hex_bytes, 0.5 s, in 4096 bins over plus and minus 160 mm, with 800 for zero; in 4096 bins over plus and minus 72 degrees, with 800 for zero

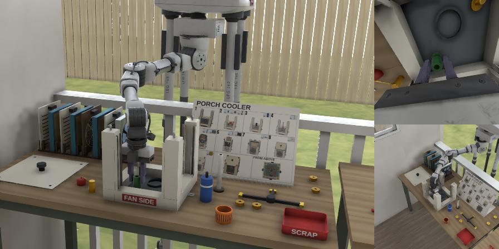R -154 609 1353, 1 100 0, 96 -1 -29, 31. Base. Camera 658, 1 29 96, 100 -3 0

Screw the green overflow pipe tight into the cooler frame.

8038048017FF801775D5A800800800
